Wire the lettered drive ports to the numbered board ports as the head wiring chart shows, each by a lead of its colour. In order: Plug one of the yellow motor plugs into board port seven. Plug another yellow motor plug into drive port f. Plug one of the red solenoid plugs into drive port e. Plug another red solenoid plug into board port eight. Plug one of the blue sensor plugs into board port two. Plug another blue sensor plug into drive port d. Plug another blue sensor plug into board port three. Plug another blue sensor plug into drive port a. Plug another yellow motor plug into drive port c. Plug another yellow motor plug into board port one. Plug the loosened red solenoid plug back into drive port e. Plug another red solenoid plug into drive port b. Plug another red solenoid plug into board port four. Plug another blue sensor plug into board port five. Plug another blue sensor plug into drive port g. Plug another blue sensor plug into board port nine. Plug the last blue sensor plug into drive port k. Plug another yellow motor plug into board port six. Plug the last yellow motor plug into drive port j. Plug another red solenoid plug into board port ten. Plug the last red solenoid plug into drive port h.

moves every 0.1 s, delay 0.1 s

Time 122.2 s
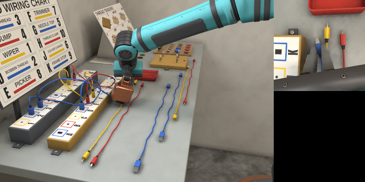C523 R494609514502586550600499497011

hold
hold
hold
hold
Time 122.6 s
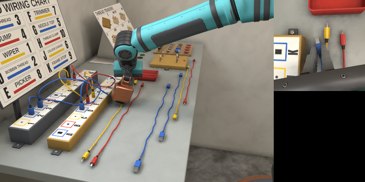C523 R494609514502586550600499497011

R500493500
R499482497499502501500
R497469488495506501500
R495460476490512501500
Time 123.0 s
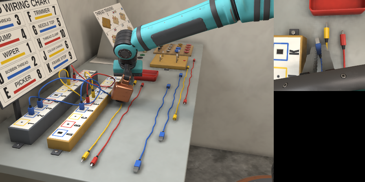C523 R493607514502587550600500496011

R491457461484520503500
R487459449479526504500
R484463440477530507500
R483468436476532509500
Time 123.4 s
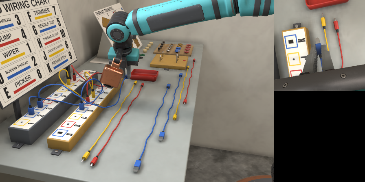C523 R490593501508594532596501473011

R483473434476532511500
R483476434476532513500
R483479434477532516500
R483482434479533518500
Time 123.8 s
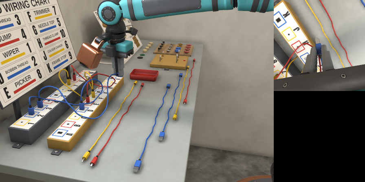C523 R484586482503600507582501443011

R482485435481533521500
R481487434483533522500
R480490434485532524500
R480492435487532526500
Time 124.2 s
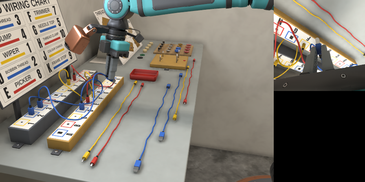C523 R477580458476596488550501414011

R479495435490531528500
R479498437492531528500
R480501444495526526500
R481503453497522522500
